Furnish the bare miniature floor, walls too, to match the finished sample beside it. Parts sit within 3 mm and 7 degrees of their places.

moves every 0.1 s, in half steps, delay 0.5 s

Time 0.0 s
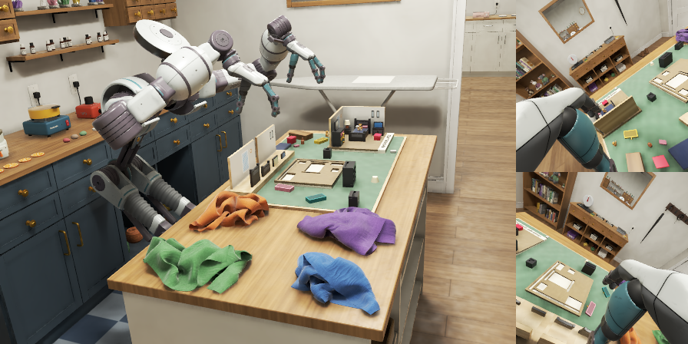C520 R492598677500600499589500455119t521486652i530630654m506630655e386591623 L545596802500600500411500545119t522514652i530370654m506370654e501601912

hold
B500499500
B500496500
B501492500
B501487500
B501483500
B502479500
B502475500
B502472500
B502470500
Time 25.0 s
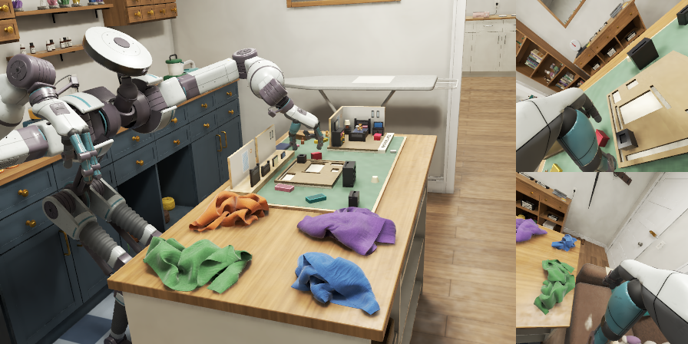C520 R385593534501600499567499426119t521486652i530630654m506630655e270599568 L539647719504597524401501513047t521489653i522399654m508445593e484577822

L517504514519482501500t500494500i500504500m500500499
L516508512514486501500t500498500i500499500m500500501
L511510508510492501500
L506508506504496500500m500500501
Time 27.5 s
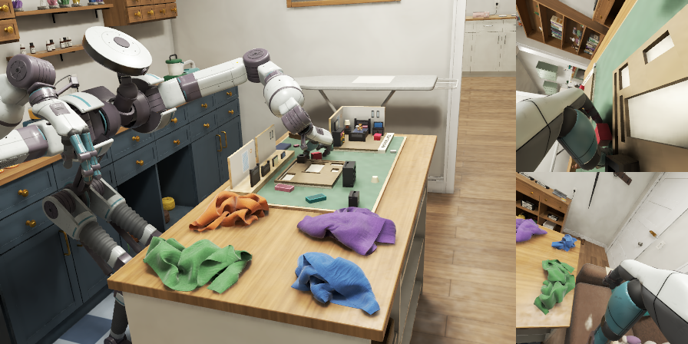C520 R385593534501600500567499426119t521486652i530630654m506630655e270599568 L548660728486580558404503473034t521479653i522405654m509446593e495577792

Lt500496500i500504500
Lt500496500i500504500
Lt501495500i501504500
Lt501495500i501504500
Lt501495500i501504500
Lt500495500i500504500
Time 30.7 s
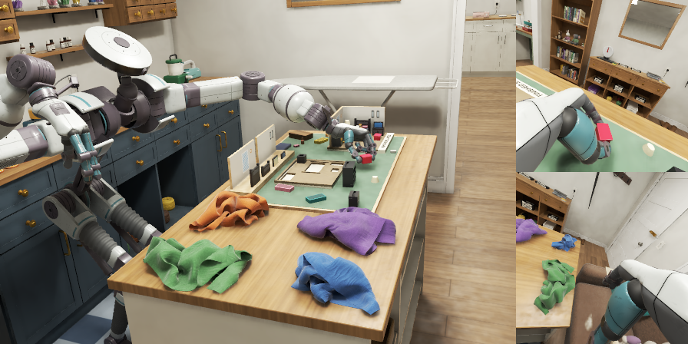C520 R385593534501600500567499426119t521486652i530630654m506630655e270599568 L589655693518565426403501477017t521467653i523416654m509444579e487603820

Lm500500503
Li500506499
L500502500
L497508502499496498500
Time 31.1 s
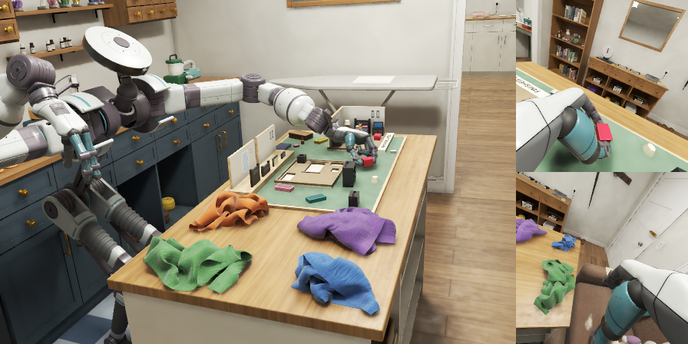C520 R384593534501600500567499426119t521486652i530630654m506630655e270599568 L590657692518564425403501477017t521468653i523416655m509444578e488605820

L495514503498494497500
L497514502499494498500t501493499
L501510502t501494499m500501500
L500508500t500494499
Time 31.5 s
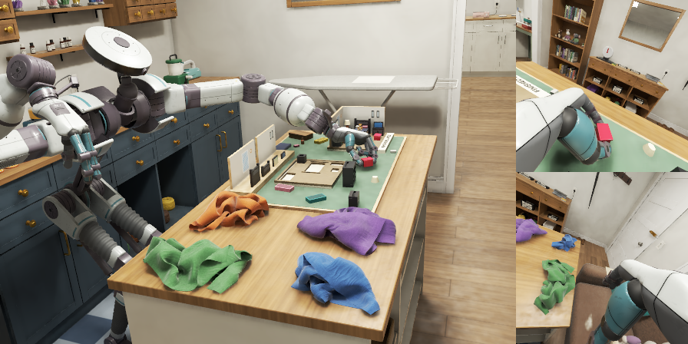C520 R385593534501600500567499426119t521486652i530630654m506630655e270599568 L590657692518564425403501477017t521468653i523416655m509444581e488606820

L500506500
hold
hold
Lt500497499i501503499
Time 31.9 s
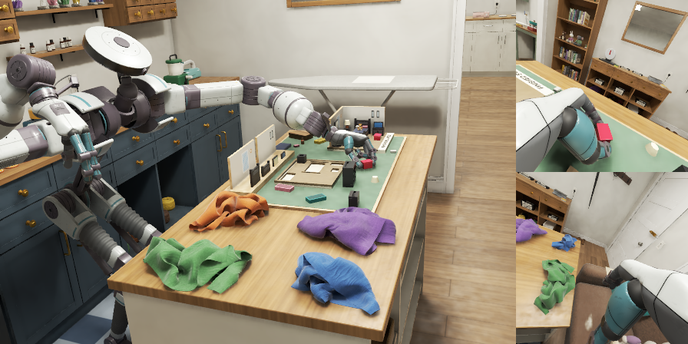C520 R385593534501600500567499426119t521486652i530630654m506630655e270599568 L589659693522563425404502473017t521468653i523416655m509444581e487608820

L500502500t499500500i500501500
Lt500501500i500499500
L500500500
Lt500502500i500499500
L500498500i500499500
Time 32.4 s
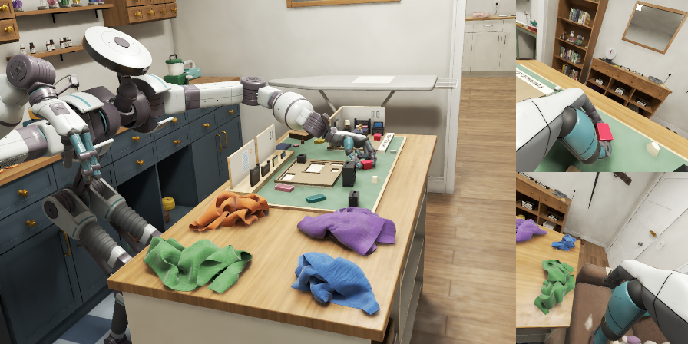C520 R384593534501600500567499426119t521486652i530630654m506630655e270599568 L589660693522563425404501473017t522468653i523416655m509445581e487609820

L500490500t499506500i499495500m500500501
L500482500t500510500i499492500m500501506e502486499
L500470500t500508500i499494500m500500507e499480503
L500466500t500504500m500500508e499480503
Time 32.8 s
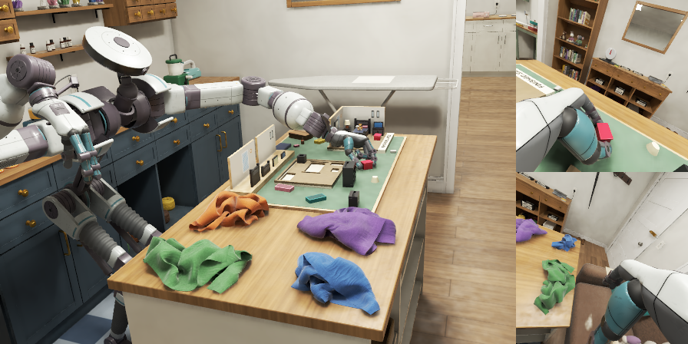C520 R385593534501600500567499426119t521486652i530630654m506630655e270599568 L589660693522563425404501473019t522469653i523414655m509445581e487609820

L500474500m500500506
L500492500
hold
hold
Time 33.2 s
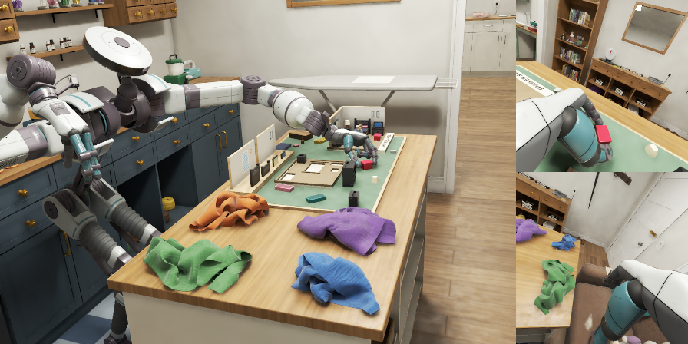C520 R385593534501600500567499426119t521486652i530630654m506630655e270599568 L589657693522563425404502473028t521476653i522408655m509446585e487607820

Lm500500501
L500498500
L500492500
L500486500
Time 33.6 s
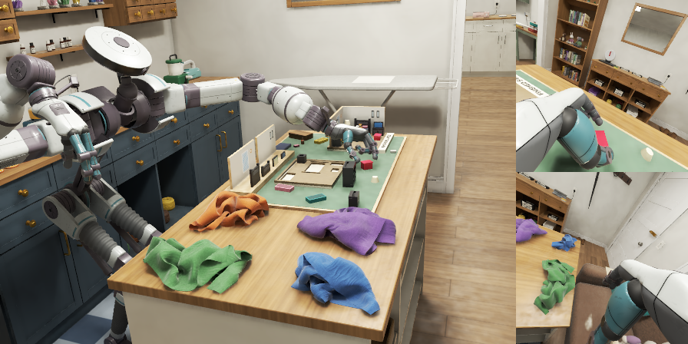C520 R384593534501600500567499426119t521486652i530630654m506630655e270599568 L589653693522563425404502473031t521478653i521406655m509446592e487605821

L500488500
hold
hold
hold
Lt500501500i500498500m500499501
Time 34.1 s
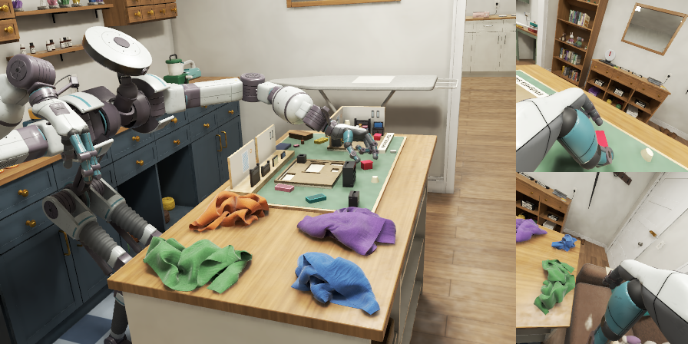C520 R385593534501600500567499426119t521486652i530630654m506630655e270599568 L589653693522563425404502473031t521478653i521406655m509446593e487605821

Lt500508501i501490501m499498514
Lt500521501i502479501m498488538
Lt500528500i506471500m496449557
Lt500528498i508478499m498434546
Li509488499m502444522
Li507493498m504470502
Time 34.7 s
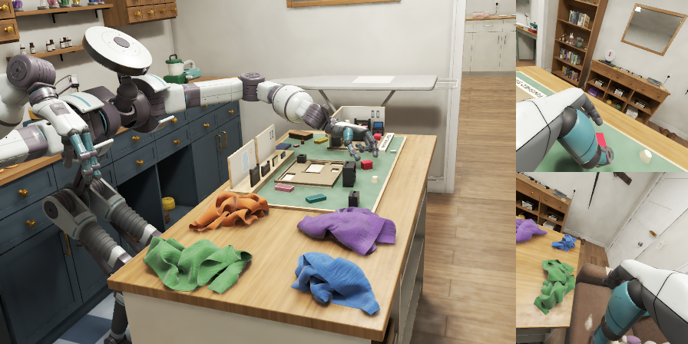C520 R385593534501600500567499426119t521486652i530630654m506630655e270599568 L589651693522563425404502473031t521478653i521406655m509446593e487604821

Li504496499m503485499
Lm501491500
hold
hold
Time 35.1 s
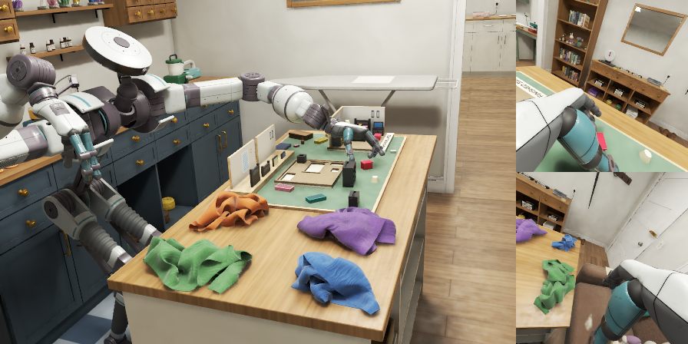C520 R385593534501600500567499426119t521486652i530630654m506630655e270599568 L589651693522563425404502473094t521505654i527377655m505404651e487604821

hold
hold
hold
L500496500505500502500t500494502i500501501m500501500
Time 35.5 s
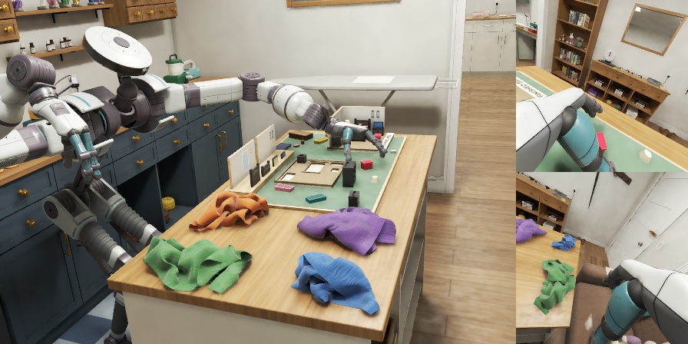C520 R385593534501600500567499426119t521486652i530630654m506630655e270599568 L589651693522563425404502473119t521513652i534372654m509371654e487604821

L500492500511500503500t500489502i500504501m500505500
L499490498516502505500t500487502i500507501m500508500
L500492500522502506500t500487500i500509500m500510500
L501490497527500508500t500490500i500511500m500511500
L499490498533500509500t500491500i500510500m500511500
L500490500535500510500t500491500i500510500m500511500e516454459
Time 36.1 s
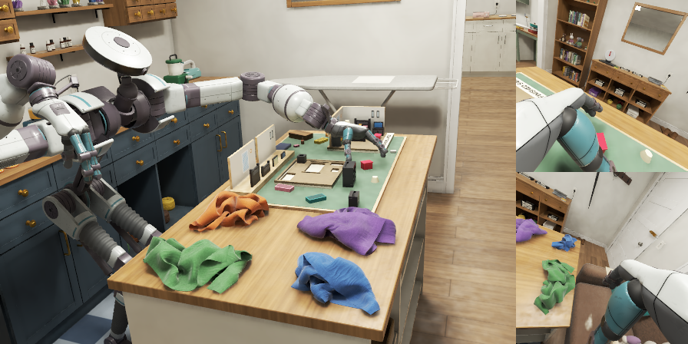C520 R385593534501600500567499426119t521486652i530630654m506630655e270599568 L590651693522565427404502473119t521511652i534371654m509370655e487604821

L499490498538500511500t500490500i500511500m500511500e517452452
L501492497541500512500t500489500i500511500m500511500e517456445
L501492497540500510500t500491500i500511500m500511500e519462439
L502496499538500511500t500493500i500511500m500511500e518468437
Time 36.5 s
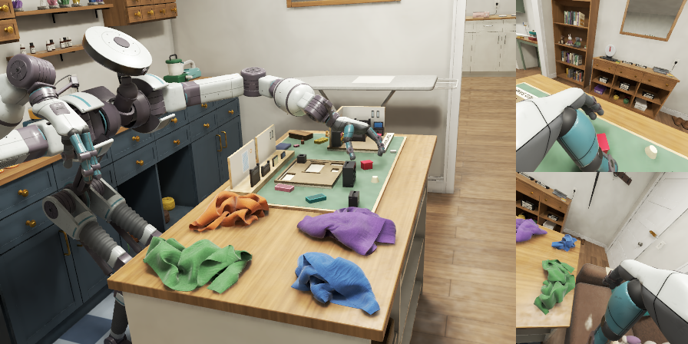C520 R385593534501600499567499426119t521486652i530630654m506630655e270599568 L589649693518577438403502474092t522495653i534383655m509382654e489598817

L502496499535500510500t500501500i500501500m500501500
L499496498532502508500t500496499i500502499m500503499
L497500499529502507500t500501500i500502500m500502500
L500498500524500505500t500501500i500501500m500501500
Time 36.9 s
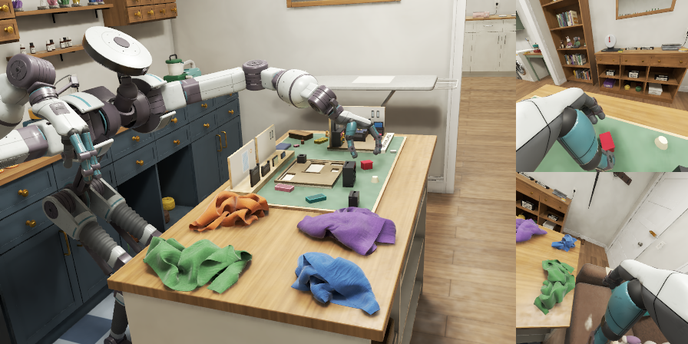C520 R385593534501600499567499426119t521486652i530630654m506630655e270599568 L589648694512592462403501474067t521483654i534397655m509396655e493589807

L502500499521500504500t500497500i500503500m500502500
L500504500515500503500t500499500i500501500m500501500
L500506500511500503500t500498500
Lt500494499i500503500m500504500
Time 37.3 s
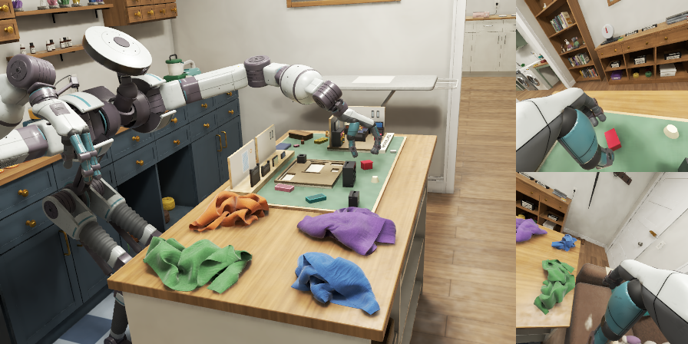C520 R385593534501600500567499426119t521486652i530630654m506630655e270599568 L589648695505599485403501475056t522479653i534403654m509402654e496583796

L500504500t500499500i500500501m501500500
Lt500496500i500502500m500502500
Lt500503500i500499500m500499500
hold
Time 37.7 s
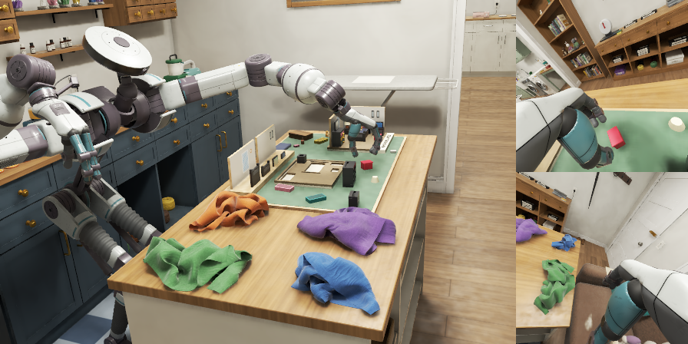C520 R385593534501600500567499426119t521486652i530630654m506630655e270599569 L589648696502600498403502476053t522478653i534405654m509405654e497581788

Li500499500
L501500497
L504506486e501496486
L507512476
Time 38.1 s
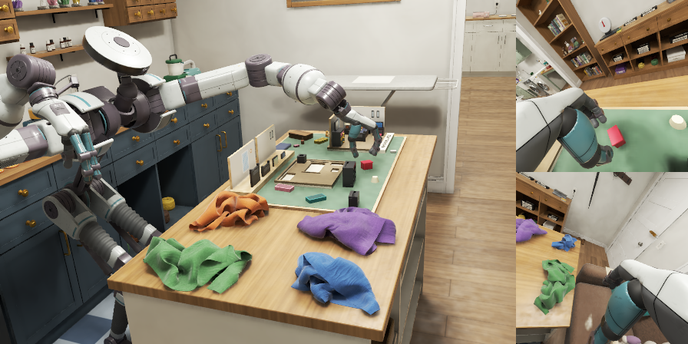C520 R385593534501600500567499426119t521486652i530630654m506630655e270599569 L589649696502600499403502476048t522475653i534407655m509406654e497581787

L507524476
L503536485
L502532495498500501500
L502520499
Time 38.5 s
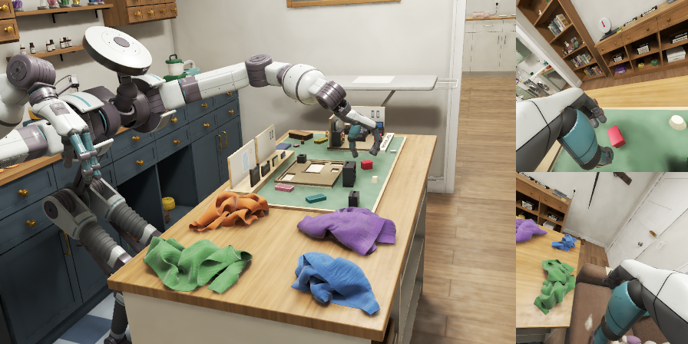C520 R385593534501600500567499426119t521486652i530630654m506630655e270599569 L589649696502600499403502476051t521478653i534406655m509406654e497581786

L500508500
L499504498
hold
hold
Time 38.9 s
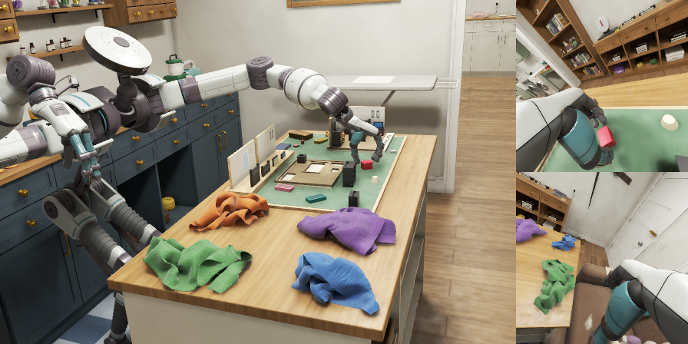C520 R385593534501600500567499426119t521486652i530630654m506630655e270599569 L590655691501600499403501476052t521478653i534406655m509406654e498583782

hold
hold
hold
Lt500497500i500504500m500503500
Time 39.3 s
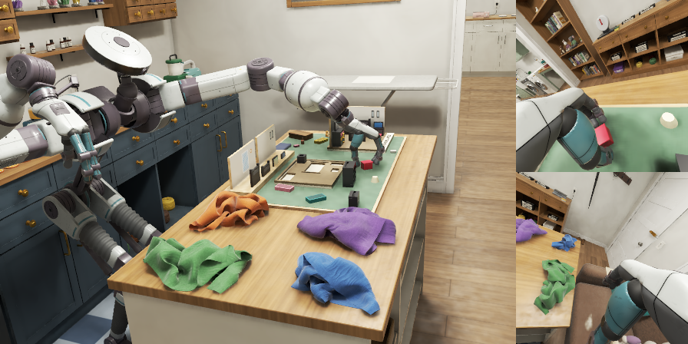C520 R385593534501600500567499426119t521486652i530630654m506630655e270599569 L590657691501600499403501476052t521478653i534406655m509406654e499585782

Lt500495500i500505500m500505500
Li500505500
Lt500496500i500505500m500505500
Lt500497500i500505500m500505500
Lt500497500i500505500m500505500
Lt500497500i500505500m500505500
Lt500501500i500502500m500500501
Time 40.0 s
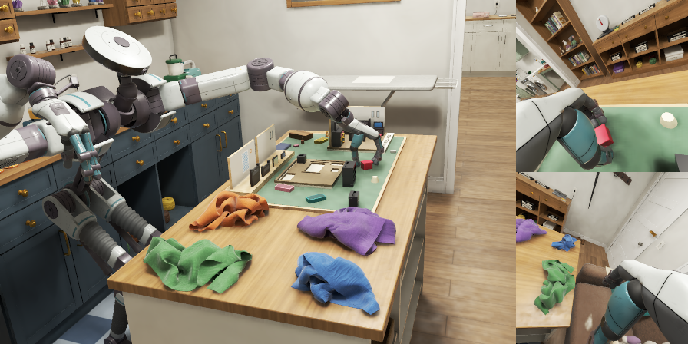C520 R385593534501600500567499426119t521486652i530630654m506630655e270599569 L590657691501600499403501476047t522476653i534409655m509408654e499585782

Lt500496499m500501499
Lt500491499i500503499m500503499
Lt501488498i499505499m500505498
hold
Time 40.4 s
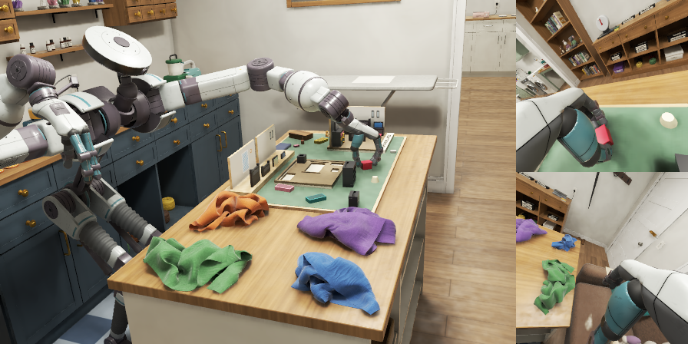C520 R385593534501600500567499426119t521486652i530630654m506630655e270599569 L590657691501600499403501476037t522472653i534415655m509414654e499585782

L495492498501496502500t501489498i499507499m500506499
L486478496504490503500m500506498
L469470490506476506500e501474470
L446476482507454512500e501474440
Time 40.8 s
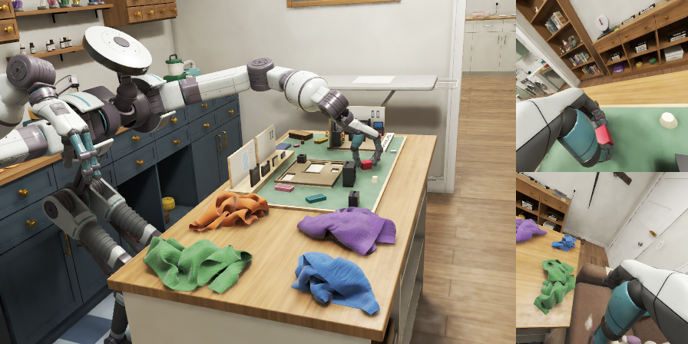C520 R385593534501600500567499426119t521486652i530630654m506630655e270599569 L590657691501600499403501476035t521471653i534416655m509415654e499585782

L433482478508438518500e504482420
L431484474510428522500e502492409
L436486479508430523500e503498414
L437488482505438522500e501504428
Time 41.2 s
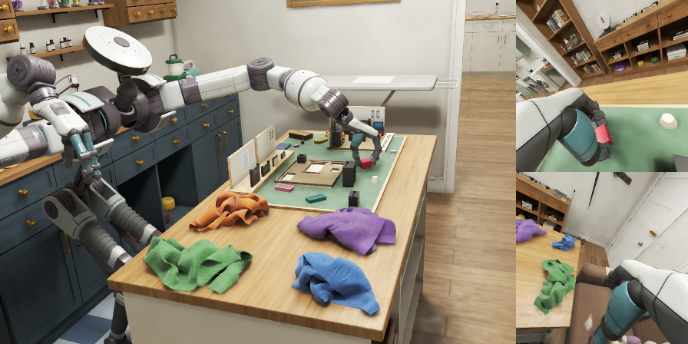C520 R385593534501600500567499426119t521486652i530630654m506630655e270599569 L589655691500600499404500472033t522470653i533417655m509416654e499584781

L445492487503448519500e497500454
L452496488502460515500e498492467
Re498500501 L463502491501472511500e496488477
L479506496501486506500
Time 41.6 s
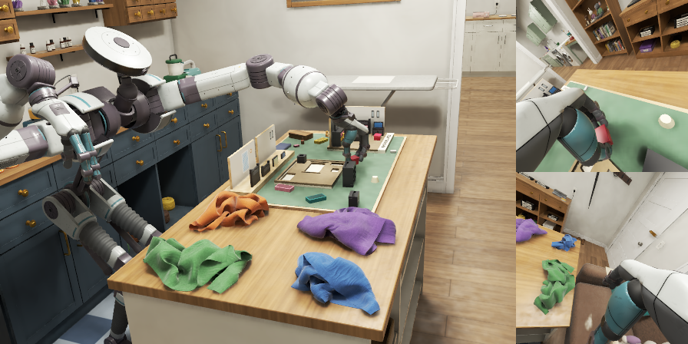C520 R384593534501600500567499426119t521486652i530630654m506630655e270599568 L576650687489599501423492437033t522470653i533417655m509416654e499580767

L493508499499494503500
L500506500
L500504500
hold
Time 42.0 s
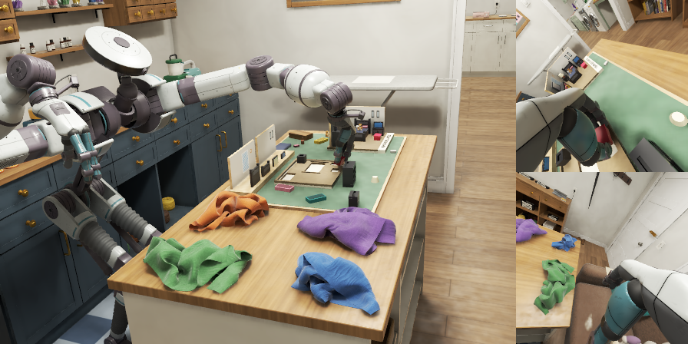C520 R385593534501600500567499426119t521486652i530630654m506630655e270599568 L564648684477597496454485412033t522470653i533417655m509416654e499579757

hold
hold
hold
L500508500502498499500
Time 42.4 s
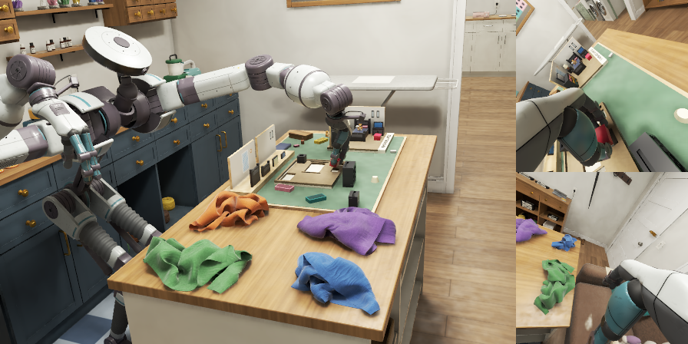C520 R385593534501600500567499426119t521486652i530630654m506630655e270599568 L561650683475597494461484410033t522470653i533417655m509416654e499579756

L500516500501496497500
L500518500t501488498m499504499
L501514502
L504508503
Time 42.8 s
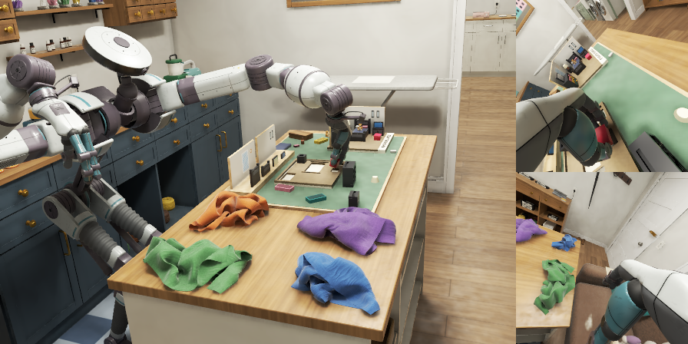C520 R385593534501600500567499426119t521486652i530630654m506630655e270599568 L561650683475597494461484410033t522470653i533417655m509416654e499579756

L506506503501500497500
L500504500502498487500
L492506498506498474500t501488498i499508498m500506499
L484506495508498466500
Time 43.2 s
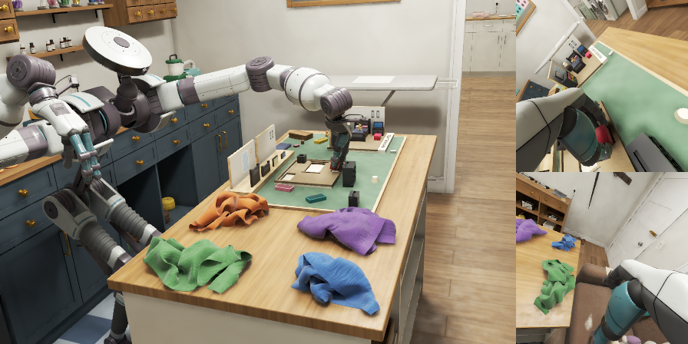C520 R385593534501600500567499426119t521486652i530630654m506630655e270599568 L561653683476597494462485409033t522470653i533417655m509416654e499580756

L482506496507498464500e497480511
L489504497505500476500e496480505
Le498494501
L499498498500500500500
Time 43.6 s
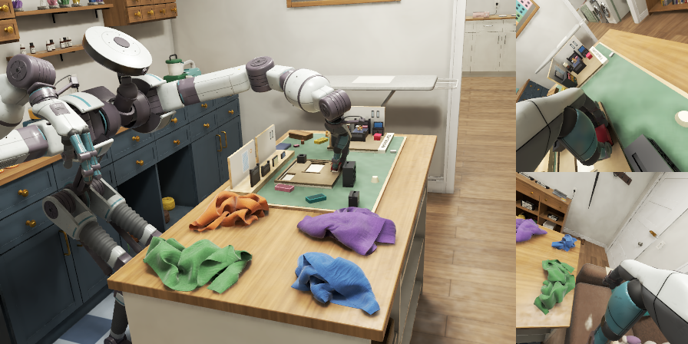C520 R385593534501600500567499426119t521486652i530630654m506630655e270599568 L561654683482598494462488408032t522469653i533417655m509417654e499581756

hold
hold
L500502500
L500506500
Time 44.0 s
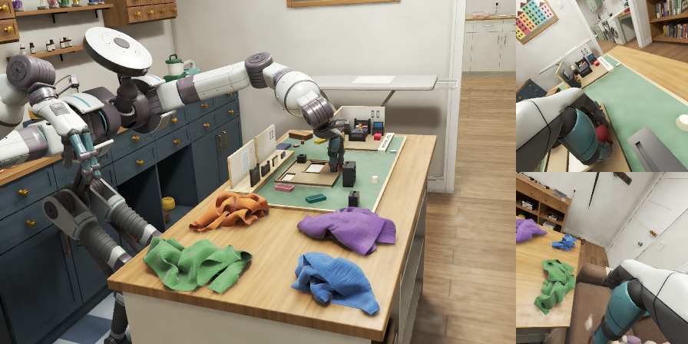C520 R385593534501600500567499426119t521486652i530630654m506630655e270600568 L560655683503600499461500408031t522469653i533418655m509417655e498577759

hold
hold
Lt500491498i500505499m500503499
Lt500497500i500502500m500501500
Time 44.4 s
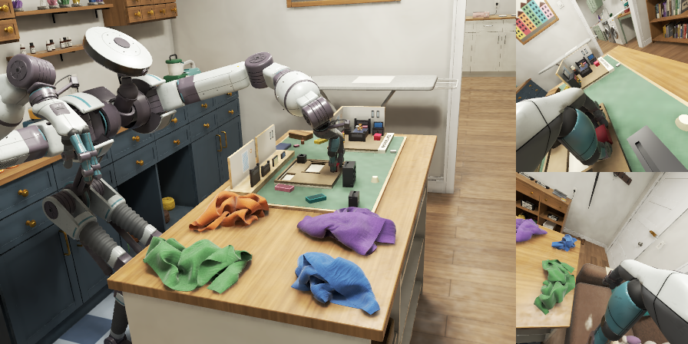C520 R385593534501600500567499426119t521486652i530630654m506630655e270599568 L559655683503600499461500408031t522469653i533418655m509417655e498577759

L500502500t500501500i500499500m500499500
hold
Lt500501500i500499500m500499500
Li500499500m500499500
Lt500503500i500497500m500496500
Lt500507500i500491500m500491500
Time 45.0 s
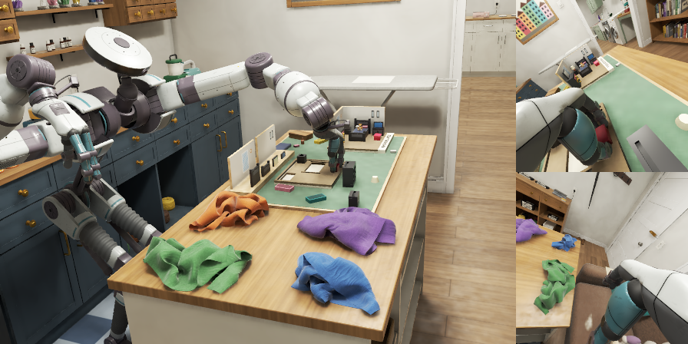C520 R384593534501600500567499426119t521486652i530630654m506630655e270599568 L559655683503600499461500408033t522470654i534417655m509417655e499577759

Lt500509499i500489499m500489500
Lm500491500
Lt500503500i500497500m500494500
Lt500498500i500501500
Li500503500
Lt500497500m500499500
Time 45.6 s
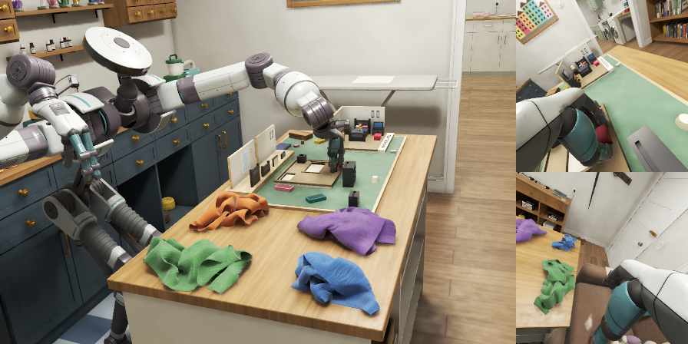C520 R384593534501600500567499426119t521486652i530630654m506630655e270599568 L559655683502600499461500408040t522473653i534413655m509413654e499577759

Lt500496500i500501500
Lt500492500i500502500m500503500
Lt500488498i500504499m500506499
Li500505499m500506499
